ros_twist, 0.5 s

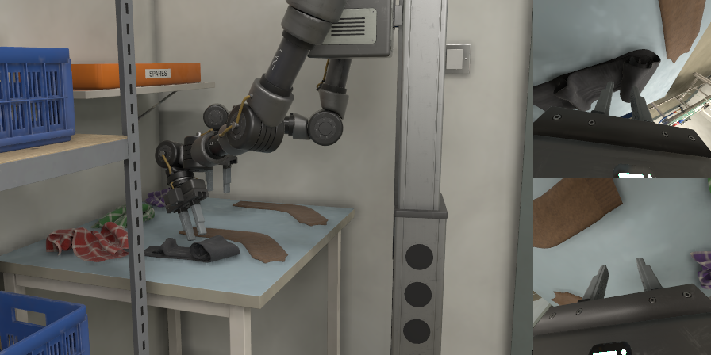R 445 -193 882, 0 0 -100, 93 -37 0, 50. L 412 117 833, -38 38 -85, -80 32 50, 30. Base. Camera -63 1503 1236, 21 -96 -18, -98 -21 -1

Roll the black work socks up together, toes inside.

right_twist: {linear: {x: 0.000, y: 0.000, z: 0.000}, angular: {x: 0.00, y: 0.00, z: 0.00}}
right_gripper: {position: 0.050}
left_twist: {linear: {x: -0.019, y: 0.009, z: 0.055}, angular: {x: -0.18, y: -0.39, z: -0.09}}
left_gripper: {position: 0.044}
cmd_vel: {linear: {x: 0.000, y: 0.000}, angular: {z: 0.000}}
